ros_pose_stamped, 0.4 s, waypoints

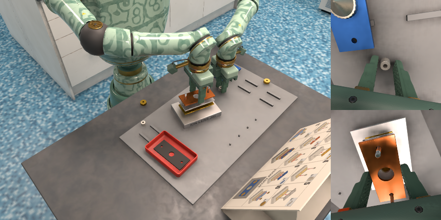R 512 15 983, 0 2 -100, -99 15 1, 50. L 473 169 904, 0 1 -100, 99 -16 0, 26. Base. Camera 1038 -434 1668, -57 35 -74, 54 84 -2
right_pose: {position: {x: 0.5125, y: 0.0153, z: 0.9832}, orientation: {x: -0.650, y: 0.759, z: 0.009, w: 0.006}}
right_gripper: {position: 0.0496}
left_pose: {position: {x: 0.4730, y: 0.1695, z: 0.9044}, orientation: {x: -0.762, y: -0.648, z: -0.004, w: 0.005}}
left_gripper: {position: 0.0262}
base: {forward: 0.0000, left: 0.0000, turn_left: 0.000}

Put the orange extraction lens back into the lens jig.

right_pose: {position: {x: 0.5120, y: 0.0152, z: 0.9787}, orientation: {x: -0.647, y: 0.762, z: 0.003, w: 0.001}}
right_gripper: {position: 0.0433}
left_pose: {position: {x: 0.4725, y: 0.1692, z: 0.9045}, orientation: {x: -0.759, y: -0.651, z: -0.004, w: 0.004}}
base: {forward: 0.0002, left: -0.0001, turn_left: 0.000}
